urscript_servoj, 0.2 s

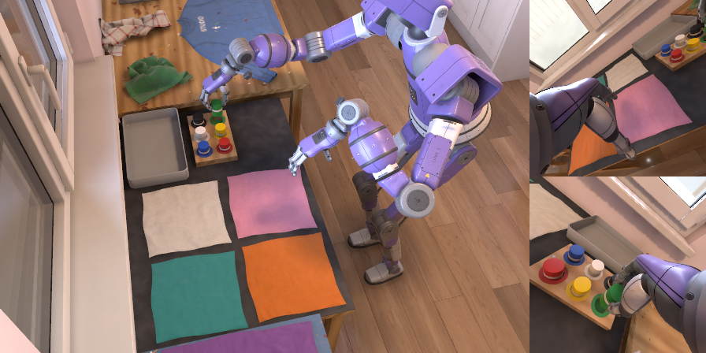R joints 59 29 -17 80 29 -72 10, 625 -290 89, 0 0 -100, 100 0 0, 33, tips 15 23 124, 24 70 126, 6 71 125, -10 42 58. L joints 62 42 -44 137 31 -104 60, 427 130 181, 0 0 -100, -100 0 0, 96, tips 15 12 123, 21 -106 124, 4 -106 125, -12 -107 122. Torso joints 455. Base. Camera 840 1077 1392, -17 -60 -78, -96 28 -1
servoj([1.0316, 0.5104, -0.2948, 1.3945, 0.5103, -1.2572, 0.1726]) # right
rq_move(169) # right
set_thumb([0.015, 0.023, 0.124]) # right
set_index([0.024, 0.070, 0.126]) # right
set_middle([0.006, 0.071, 0.125]) # right
set_ring([-0.010, 0.042, 0.058]) # right
servoj([1.0804, 0.7264, -0.7689, 2.3959, 0.5388, -1.8235, 1.0518]) # left
rq_move(0) # left
set_thumb([0.015, 0.012, 0.123]) # left
set_index([0.021, -0.106, 0.124]) # left
set_middle([0.004, -0.106, 0.125]) # left
set_ring([-0.012, -0.107, 0.122]) # left
set_torso([0.455])
set_base([0.000, 0.000, 0.0000])

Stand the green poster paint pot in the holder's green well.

servoj([1.0071, 0.5006, -0.2979, 1.3534, 0.4993, -1.1940, 0.1599]) # right
rq_move(208) # right
set_thumb([0.015, 0.027, 0.123]) # right
set_index([0.024, 0.068, 0.124]) # right
set_middle([0.006, 0.067, 0.124]) # right
set_ring([-0.010, 0.041, 0.059]) # right
